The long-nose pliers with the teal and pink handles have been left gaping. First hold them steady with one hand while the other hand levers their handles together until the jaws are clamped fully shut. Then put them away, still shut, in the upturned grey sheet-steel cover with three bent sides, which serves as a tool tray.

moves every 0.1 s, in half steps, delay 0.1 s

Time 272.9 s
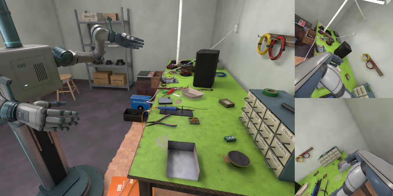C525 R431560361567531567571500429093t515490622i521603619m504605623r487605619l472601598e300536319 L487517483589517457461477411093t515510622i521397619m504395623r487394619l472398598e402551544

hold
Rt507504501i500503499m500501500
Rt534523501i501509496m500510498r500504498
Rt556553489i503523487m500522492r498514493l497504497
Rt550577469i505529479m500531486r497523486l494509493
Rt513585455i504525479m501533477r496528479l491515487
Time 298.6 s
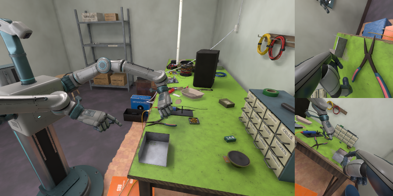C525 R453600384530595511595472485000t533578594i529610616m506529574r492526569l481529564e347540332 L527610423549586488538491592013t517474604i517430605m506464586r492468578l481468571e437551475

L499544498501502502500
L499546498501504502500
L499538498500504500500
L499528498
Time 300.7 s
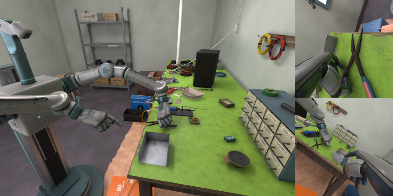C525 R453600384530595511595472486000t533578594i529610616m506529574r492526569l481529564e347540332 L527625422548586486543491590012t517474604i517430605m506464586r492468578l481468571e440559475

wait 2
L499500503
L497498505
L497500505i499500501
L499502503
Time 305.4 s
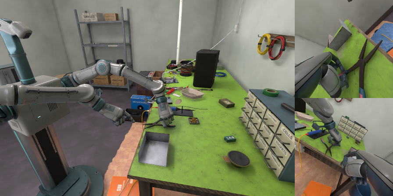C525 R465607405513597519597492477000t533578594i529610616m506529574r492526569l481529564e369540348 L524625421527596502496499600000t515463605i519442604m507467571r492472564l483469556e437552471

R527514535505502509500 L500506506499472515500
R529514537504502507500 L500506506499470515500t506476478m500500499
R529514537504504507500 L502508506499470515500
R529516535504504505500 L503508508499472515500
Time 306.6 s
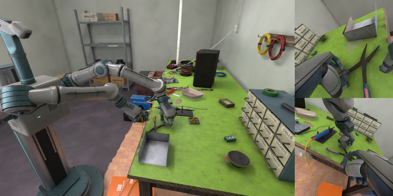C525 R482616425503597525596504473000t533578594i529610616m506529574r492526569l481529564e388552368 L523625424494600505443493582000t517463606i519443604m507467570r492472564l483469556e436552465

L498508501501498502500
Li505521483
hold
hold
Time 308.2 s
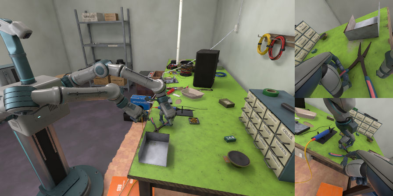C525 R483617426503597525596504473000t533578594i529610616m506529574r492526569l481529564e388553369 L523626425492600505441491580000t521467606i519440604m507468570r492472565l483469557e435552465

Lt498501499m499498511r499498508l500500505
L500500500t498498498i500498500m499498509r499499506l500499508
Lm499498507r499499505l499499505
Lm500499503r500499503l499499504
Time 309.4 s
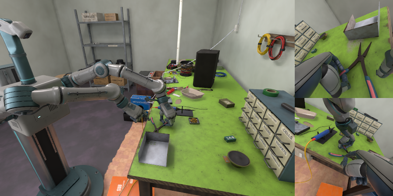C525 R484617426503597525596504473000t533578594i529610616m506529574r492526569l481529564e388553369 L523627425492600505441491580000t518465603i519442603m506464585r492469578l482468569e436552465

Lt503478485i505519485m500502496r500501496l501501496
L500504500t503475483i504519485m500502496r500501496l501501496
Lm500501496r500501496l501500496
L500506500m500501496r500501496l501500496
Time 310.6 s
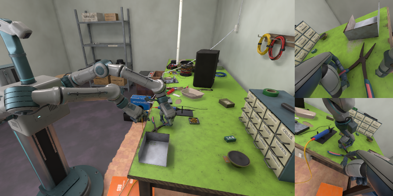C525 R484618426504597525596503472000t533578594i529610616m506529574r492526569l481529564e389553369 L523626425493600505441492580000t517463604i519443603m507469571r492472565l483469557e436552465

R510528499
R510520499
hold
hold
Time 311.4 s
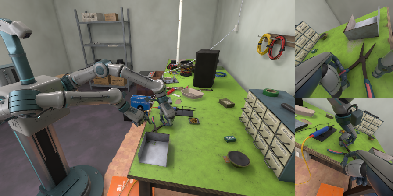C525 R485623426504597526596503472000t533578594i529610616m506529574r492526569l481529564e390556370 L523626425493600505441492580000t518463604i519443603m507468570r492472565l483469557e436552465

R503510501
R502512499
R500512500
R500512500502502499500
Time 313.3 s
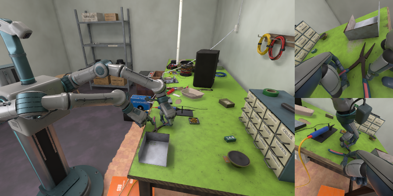C525 R490625427505596526596503471000t533578594i529609616m506529574r492526569l481529564e392560373 L523626425492600505441492580000t518462604i519443603m507468570r492471564l483469557e436552465

R513500502i500501499
Ri501502499
R504502499
R502502499
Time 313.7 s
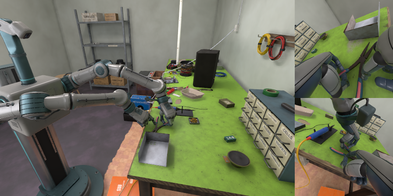C525 R492625427505596526596503471000t533578594i528610616m506529574r492526569l481529564e393562375 L523626425492600505441492580000t518462604i519443603m507468570r492471564l483469557e436552465

Lt503477479
hold
R504500499
R508500499
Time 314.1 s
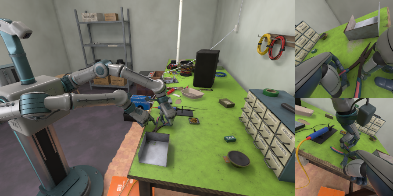C525 R492625427505596526596503471000t533578594i529610616m506529574r492526569l481529564e393562375 L523626425492600505441492580000t518462604i519443603m507468570r492471564l483469557e436552465

R508500499
R508502499
R509502497
R509500497
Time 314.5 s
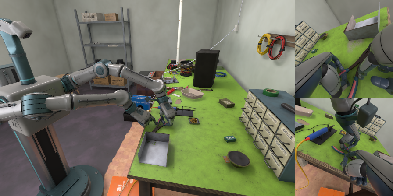C525 R494625427505596526596503471000t533578594i529610616m506529574r492526569l481529564e394563376 L523626425492600505441492580000t518462604i519443603m507468570r492471564l483469557e436552465

R509500497
R510500499
R500500500i501505498 L500502500
R498502501i501506497
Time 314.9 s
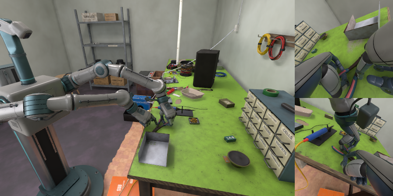C525 R496625427505596526596503471000t533578594i529606617m506529574r492526569l481529564e394564377 L523626425492600505441492580000t518462604i519442603m507468570r492471564l483469557e436553465

Ri501506497
Ri500506497
Ri500505498 L500502500
Ri500505498
Ri500506498
R497500499
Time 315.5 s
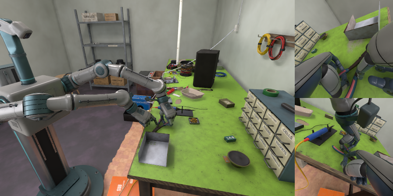C525 R495625427505596526596503471000t533578594i529608616m506529574r492526569l481529564e394564377 L523626425492600505441492580000t518462604i519442603m507468570r492471564l483469557e436553465

R489498499i501507497 Lt504477478i505520486
R482490502i501507497
R476478504i500504498
R480482505i500497501
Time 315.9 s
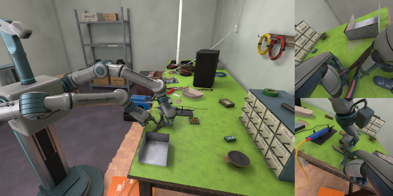C525 R492623427505596526596503471000t533578594i530616613m506529574r492526569l481529564e393562375 L523626425492600505441492580000t518462604i519443603m507468570r492471564l483469557e436553465

R492492503i499495502
hold
R500500500i500498501
hold
R500500500
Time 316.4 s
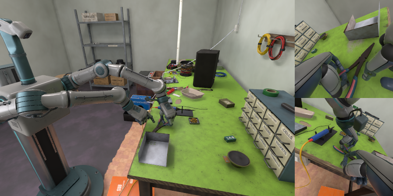C525 R490621427505596526596503471000t533578594i529611615m506529574r492526569l481529564e392559374 L523626425492600505441492580000t518462604i519443603m507468570r492471564l483469557e436552465

R490496501 L502498499
R474488498 L500492500
R457478491497500499500 L500484500
R444474485495500497500 L500478500
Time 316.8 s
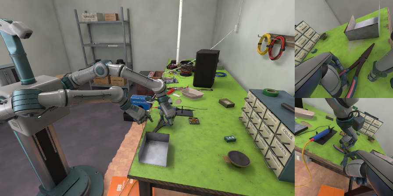C525 R487620427505596526596503471000t533578594i529610616m506529574r492526569l481529564e391557372 L523626425492600505441491580000t518462604i519443603m507468570r492471564l483469557e436552465

R439474474492500494500 L500474500
R441476463488500489500 L500474500t503477477
R451482462488500489500 L500478500
R461486467489500491500 L500480500
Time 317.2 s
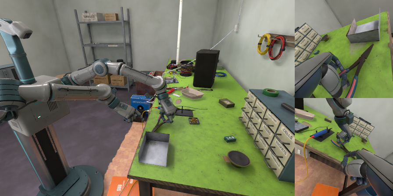C525 R474614421512597519596494471000t533578594i529610616m506529574r492526569l481529564e383545364 L523621425492600505441492580000t518462604i519443603m507468570r492471564l483469557e435550465

R477494476490500495500 L502486499
R490498491495500497500
hold
hold
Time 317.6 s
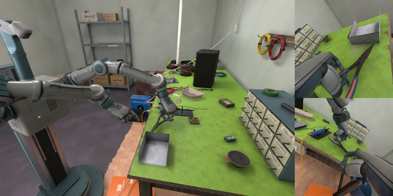C525 R470613417516598514595489472000t533578594i529610616m506529574r492526569l481529564e378540360 L523618425492600505441492580000t518462604i519443603m507468570r492471564l483469557e434550465

R499500496 L498494501
R489496479497500499500 L498476501
R475494458494500496500 L499454498
R464490438491500492500 L497430492
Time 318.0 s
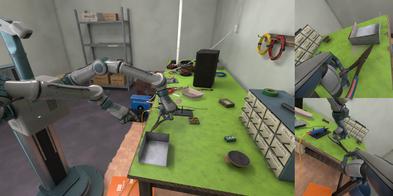C525 R469613414516598513595488472000t533578594i529610616m506529574r492526569l481529564e377539359 L524615425492600505441492580000t518462604i519443603m507468570r492471564l483469557e434549465

R456490426490500491500 L494420481500498500500
R452490419489502491500 L485432455501496497500
R452492419489500491500 L474458429503496497500
R453494419489500491500 L469480415503496497500
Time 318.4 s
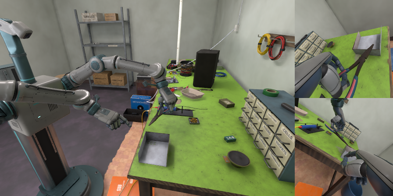C525 R459610397523597505594479473000t533578594i529610616m506529574r492526569l481529564e366535350 L521601418494600505439492579000t518462604i519443603m507468570r492471564l483469557e431544463

R455496418491500492500 L468492412503494497500
R455498418491500492500 L468500412505492496500
R454500421491502492500 L468502412505492496500
R454500421491502492500e428514455 L467508410504492494500
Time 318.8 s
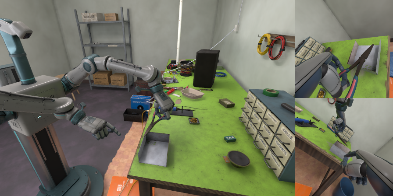C525 R450609379530595499592471474000t533578594i529610616m506529574r492526569l481529564e351533340 L514599399496600508435491576000t518462604i519443603m507468570r492471564l483469557e425542452

R457500422492500494500e426522455 L471510413504492492500t502476476i504520487
R459500427492500494500e428522463 L471512421504492494500
R466500442492500496500e440520474 L476510436505492496500
R474500456495500497500 L483508451503494497500
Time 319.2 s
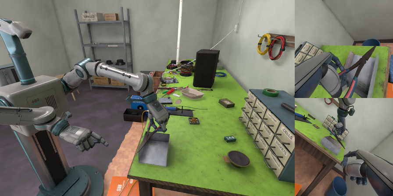C525 R441609363535594493590465476000t533578594i529610616m506529574r492526569l481529564e335537331 L508602381499599512431491571000t517462605i519443604m507468570r492471564l483469557e420546441

R483502468497500497500 L488504466503496497500
R490502484 L494502481501498497500
hold
hold
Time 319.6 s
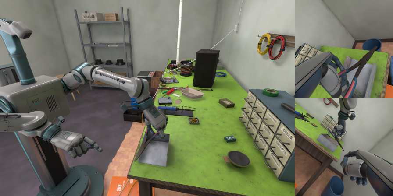C525 R437609357536593491590463477000t533578594i529610616m506529574r492526569l481529564e327541327 L506603374501599513429491569000t517462605i519443604m507468570r492471564l483469557e419550436

hold
L499510498500496500500
L499520496500492500500
L498530494500490500500
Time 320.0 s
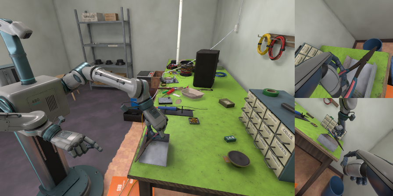C525 R437609357536593491590463477000t533578594i529610616m506529574r492526569l481529564e327541327 L506605374501599513427491568000t517462605i519443604m507468570r492471564l483469557e418550435

L499534496500490500500
L499540496500492500500e504508499
L499540498e510506505
L501536502e508504506
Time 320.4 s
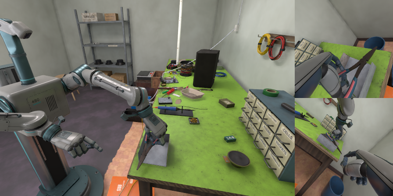C525 R437609357536593491590463477000t533578594i529610616m506529574r492526569l481529564e327541327 L505612373500599513423491563000t517462605i519443604m507468570r492471564l483469557e418552434

L499534504e505504503
L499532504
L501526502
L501522502
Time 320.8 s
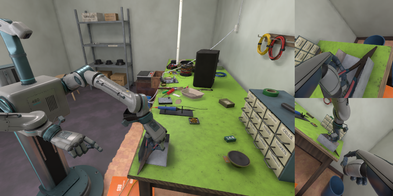C525 R437610357536593491590463477000t533578594i529610616m506529574r492526569l481529564e327541327 L506620374500599513423492563000t517462605i519443604m507468570r492471564l483469557e419553434

L499520503
L498512501
hold
hold
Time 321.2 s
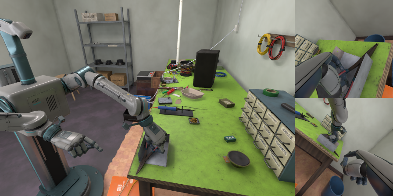C525 R437609357536593491590463477000t533578594i529610616m506529574r492526569l481529564e327541327 L506623374500599513423492563000t517462604i519443604m507468570r492471564l483469557e420554434

hold
L500502500
L502506499
L502510499502500499500
L501510502e506502504
L498510501e506500504
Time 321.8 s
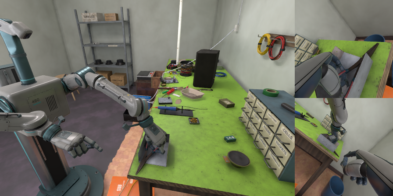C525 R437610357536593491590463477000t533578594i529610616m506529574r492526569l481529564e327541327 L506624374500599513423492563000t517462604i520443604m507468570r492471564l483469557e420555434

L498512501
L500514500
L500500500500500500500
hold
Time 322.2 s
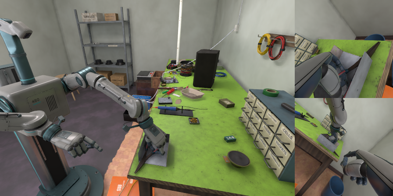C525 R437609357536593491590463477000t533578594i529610616m506529574r492526569l481529564e327541327 L506625374500599513423492563000t517462604i520443604m507468570r492471564l483469557e421556435

L500500500502500499500
Lt505476475i504519487
L500500500
hold
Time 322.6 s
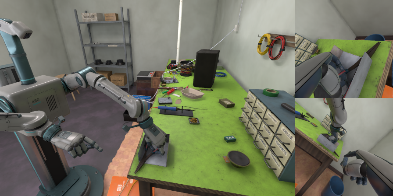C525 R437610357536593491590463477000t533578594i529610616m506529574r492526569l481529564e327541327 L506625374500599513423492563000t517462604i519443604m507468570r492471564l483469557e421555435

hold
L500500500502498499500
L499498503503494501500
L497498503503492501500
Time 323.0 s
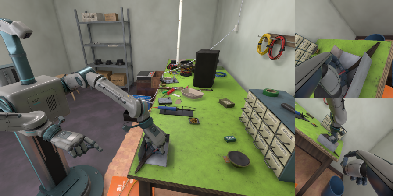C525 R437609357536593491590463477000t533578594i529610616m506529574r492526569l481529564e327541327 L506625374500599513422491562000t517463604i519443604m507468570r492471564l483469557e421555435

L496500506503490501500
L496500506503488501500
L496500506503488501500e497496499
L497502503
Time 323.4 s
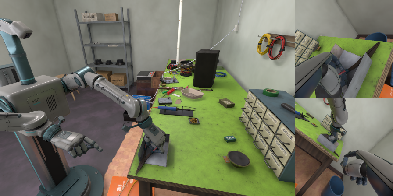C525 R437609357536593491590463477000t533578594i529610616m506529574r492526569l481529564e327541327 L505625375497599514418490557000t517463604i519443604m507468570r492471564l483469557e419555434

hold
hold
L498502501503496501500
L497502503503494503500
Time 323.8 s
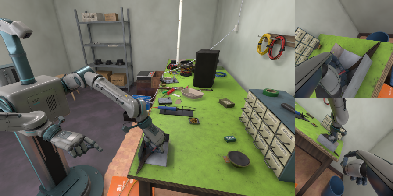C525 R437609357536593491590463477000t533578594i529610616m506529574r492526569l481529564e327541327 L504625375496599514417489554000t517463604i519443604m507468570r492471564l483469557e419554434

L497500503503492503500
L497500503503492503500
L496502501503494503500
hold
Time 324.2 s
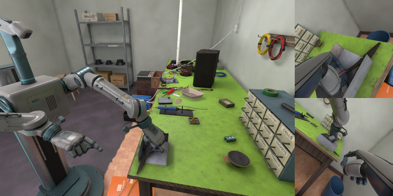C525 R437610357536593491590463477000t533578594i529610616m506529574r492526569l481529564e327541327 L504625376493599516414486549000t517463604i519443604m507468570r492471564l483469557e419555433

hold
L500502500
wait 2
R514510516
R531520534499498498500
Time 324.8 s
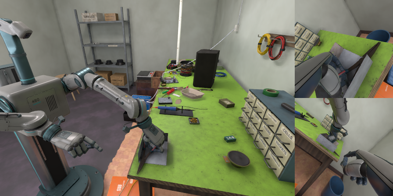C525 R437609357536593491590463477000t533578594i529610616m506529574r492526569l481529564e327541327 L503625376492598516414485548000t517463604i519443604m507468570r492471564l483469557e420556433

R548532554499496498500
R556538566499496498500 Li504518488
R560540572499496496500
R562540572499496496500e601518536
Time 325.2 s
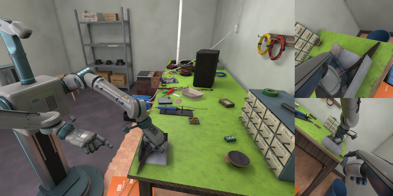C525 R447616368537592491590462479000t533578594i529610616m506529574r492526569l481529564e345539332 L503625376492598516414485548000t517463604i519443604m507468570r492471564l483469557e420556433

R568540564501496496500
R572536552
R570526533499498498500
R563518517
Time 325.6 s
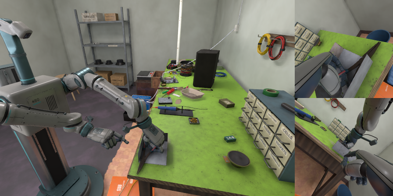C525 R461624382539592492590460481000t533578594i529610616m506529574r492526569l481529564e365544340 L503625376492598516414485548000t517463604i519443604m507468570r492471564l483469557e420556433

R548512505 L499498498
R534508501 L499496498
R519504500 L500498500
R506500498
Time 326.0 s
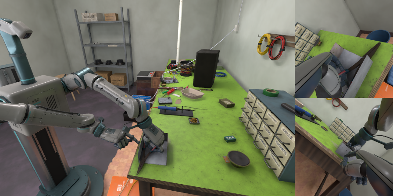C525 R472627384539592492590460482000t533578594i529610616m506529574r492526569l481529564e373548346 L503625376492598516414485548000t517463604i519443604m507468570r492471564l483469557e419556433

hold
hold
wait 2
R502500499
R504500499
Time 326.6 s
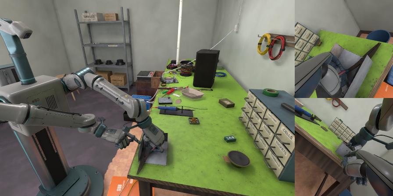C525 R473627384540591492590459482000t533578594i529610616m506529574r492526569l481529564e374548346 L503625376492598516414485548000t517463604i519443604m507468570r492471564l483469557e419556433

R506500498
R506500498
R506500500
hold
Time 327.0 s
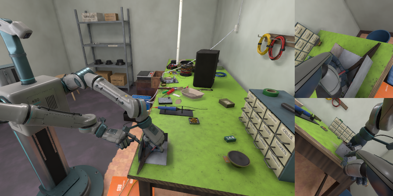C525 R474627384540591492590459482000t533578594i529610616m506529574r492526569l481529564e374548346 L503625376492598516414485548000t517463604i519443604m507468570r492471564l483469557e419556433

R504500501
R504502499
R504502499
R506502498
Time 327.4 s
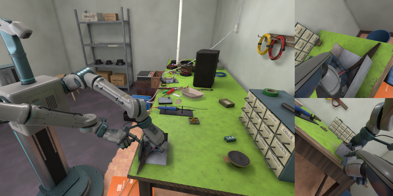C525 R475627384540591492589459482000t533578594i529610616m506529574r492526569l481529564e374549346 L503625376492598516414485548000t517463604i519443604m507468570r492471564l483469557e419556433

hold
R500500500i500502499 L500500500
hold
Ri500503498
R500500500
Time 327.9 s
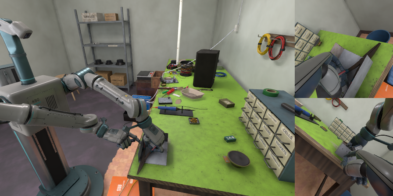C525 R475627384540591492589459482000t533578594i529609616m506529574r492526569l481529564e375549346 L503625376492598516414485548000t517463604i519443604m507468570r492471564l483469557e420556433

Lt506475474i504518489
Ri500503499
R498500501
R496500499
R493500498
R490500495i500501500
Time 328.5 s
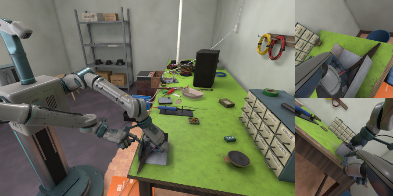C525 R475627384540591492590459482000t533578594i529611615m506529574r492526569l481529564e374548346 L503625376492598516414485548000t517463604i519443604m507468570r492471564l483469557e420556433

R492500494i500499501
R494500496i500498501
hold
hold
